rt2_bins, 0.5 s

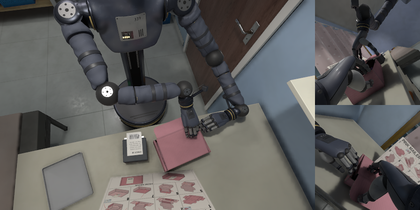R 527 178 935, 7 1 -100, 99 12 7, 84, tips 15 -3 124, 21 96 126, 3 96 125, -12 97 121, -27 95 107. L 533 251 891, 10 -73 -67, -6 67 -74, 24, tips 15 -27 124, 21 -67 125, 4 -67 125, -12 -67 121, -27 -69 109. Base. Camera 699 -70 1739, -37 14 -92, 27 96 4

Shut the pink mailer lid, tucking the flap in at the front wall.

0 132 129 106 137 65 127 32 128 128 128 128 128 128 128 128 128 128 128 128 128 128 128 128 128 128 128 128 128 229 128 128 128 128 128 128 128 128 128 128 128 128 128 128 128 128 128 128
